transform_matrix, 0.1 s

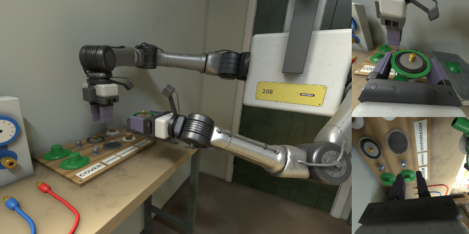R 518 -473 139, 1 0 -100, -4 100 0, 28. L 457 -354 140, 5 -100 0, -100 -5 0, 78. Base. Camera 842 -6 294, -82 -51 -27, -53 84 4
right matrix: -0.999 -0.044 0.008 0.518 -0.044 0.999 0.001 -0.473 -0.008 0.001 -1.000 0.139; gripper: 0.028
left matrix: 0.003 -0.999 0.048 0.457 -0.003 -0.048 -0.999 -0.354 1.000 0.003 -0.003 0.140; gripper: 0.078
base: 0.000 0.000 0.000

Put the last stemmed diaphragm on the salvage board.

right matrix: -0.999 -0.045 0.003 0.507 -0.045 0.999 0.002 -0.452 -0.003 0.002 -1.000 0.186
left matrix: 0.001 -0.999 0.047 0.457 -0.001 -0.047 -0.999 -0.355 1.000 0.001 -0.001 0.140; gripper: 0.068
